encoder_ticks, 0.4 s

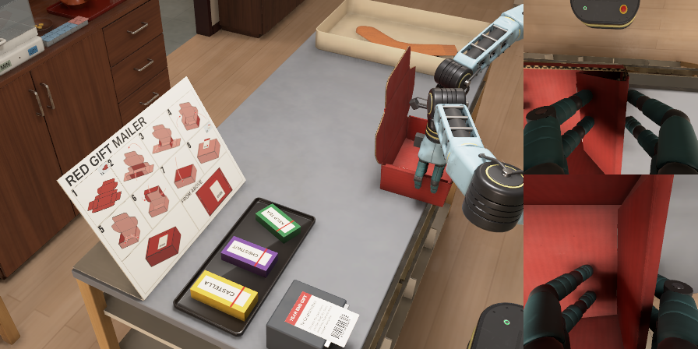R joints 107 25 -115 96 -79 76 -25, 469 -96 861, 1 -10 -100, 2 -99 10, 38, tips 18 -28 131, 19 27 131, -19 27 132, -19 -27 131. L joints 97 39 -96 106 -83 83 159, 446 106 900, 0 -7 -100, -4 100 -7, 38, tips 19 25 131, 19 -29 131, -19 -29 131, -19 25 131. Torso joints 619. Base. Camera 311 1176 1764, 37 -67 -64, -88 -47 -1
3263,2328,739,3136,1154,2916,1759,38,18,-28,131,19,27,131,-19,27,132,-19,-27,131,3157,2496,952,3258,1099,2992,3854,38,19,25,131,19,-29,131,-19,-29,131,-19,25,131,619,0,0,2048

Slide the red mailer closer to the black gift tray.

3281,2388,751,3208,1159,2902,1769,31,18,-20,131,19,27,131,-19,26,132,-19,-20,131,3148,2447,912,3232,1057,3021,3867,21,19,19,129,19,-18,129,-19,-19,129,-19,15,128,619,0,0,2048
